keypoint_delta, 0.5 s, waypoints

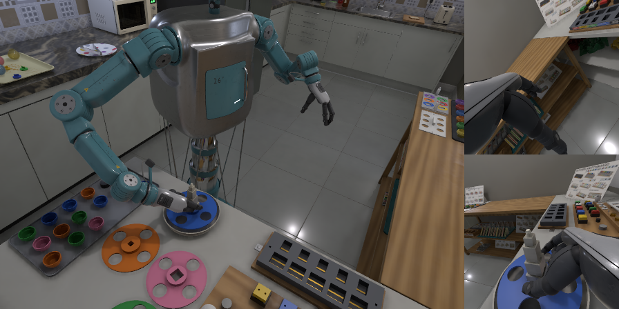R -82 718 655, 44 67 60, 81 0 -58, 43, tips 16 7 124, 15 87 126, 6 44 73. L 385 579 1030, 0 100 0, -69 0 73, 96, tips 15 12 123, 21 -106 124, 4 -106 125. Base. Camera 1632, 5 61 79, 100 -8 0

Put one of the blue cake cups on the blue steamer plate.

R502337501503500497496500503t500500500i500500500m500500500 L500500500 B500500500
